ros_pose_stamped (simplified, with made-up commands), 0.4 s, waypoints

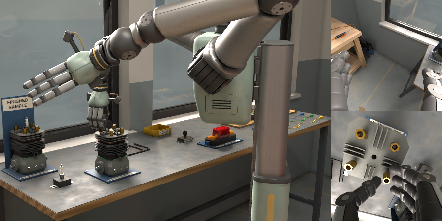R 551 -222 204, 0 0 -100, 19 98 0, 19, tips 0 -19 144, 23 13 145, 0 17 147, -23 13 145. L 471 420 470, 86 -7 -50, -8 -100 0, 126, tips 0 76 145, 23 -74 147, 0 -74 147, -23 -74 147. Base. Camera -1 1462 661, 16 -96 -22, -99 -17 1
right_pose: {position: {x: 0.5512, y: -0.2220, z: 0.2041}, orientation: {x: 0.097, y: 0.995, z: 0.000, w: 0.003}}
right_gripper: {position: 0.0187}
right_thumb: {thumb_x: 0.0000, thumb_y: -0.0189, thumb_z: 0.1445}
right_index: {index_x: 0.0230, index_y: 0.0134, index_z: 0.1447}
right_middle: {middle_x: 0.0000, middle_y: 0.0175, middle_z: 0.1468}
right_ring: {ring_x: -0.0230, ring_y: 0.0125, ring_z: 0.1452}
left_pose: {position: {x: 0.4706, y: 0.4202, z: 0.4695}, orientation: {x: 0.865, y: -0.035, z: 0.500, w: 0.021}}
left_gripper: {position: 0.1261}
left_thumb: {thumb_x: 0.0000, thumb_y: 0.0757, thumb_z: 0.1449}
left_index: {index_x: 0.0230, index_y: -0.0740, index_z: 0.1465}
left_middle: {middle_x: 0.0000, middle_y: -0.0741, middle_z: 0.1465}
left_ring: {ring_x: -0.0230, ring_y: -0.0741, ring_z: 0.1465}
base: {forward: 0.0000, left: 0.0000, turn_left: 0.000}

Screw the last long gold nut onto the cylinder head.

right_pose: {position: {x: 0.5501, y: -0.2220, z: 0.2042}, orientation: {x: -0.351, y: 0.936, z: 0.000, w: 0.005}}
right_gripper: {position: 0.0193}
right_thumb: {thumb_x: 0.0000, thumb_y: -0.0196, thumb_z: 0.1442}
right_index: {index_x: 0.0230, index_y: 0.0167, index_z: 0.1468}
right_middle: {middle_x: 0.0000, middle_y: 0.0177, middle_z: 0.1468}
right_ring: {ring_x: -0.0230, ring_y: 0.0165, ring_z: 0.1462}
left_pose: {position: {x: 0.4704, y: 0.4204, z: 0.4695}, orientation: {x: 0.865, y: -0.035, z: 0.501, w: 0.021}}
left_index: {index_x: 0.0230, index_y: -0.0741, index_z: 0.1465}
base: {forward: -0.0001, left: -0.0001, turn_left: 0.000}
